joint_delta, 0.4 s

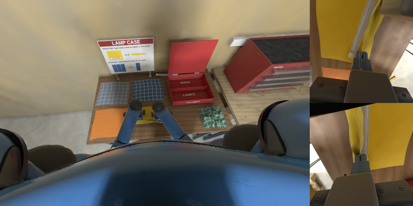R joints -30 -6 108 0 -102 -60, 356 -54 62, 0 0 -100, 100 0 0, 2. L joints -25 -5 111 0 -106 -65, 370 79 82, 0 0 -100, -100 0 0, 2. Torso joints 773. Base. Head -6 63. Camera 93 -6 859, 45 -5 -89, -10 -99 0

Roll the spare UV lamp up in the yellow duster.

R501507533500459499498 L503506507500487497498 B500500500
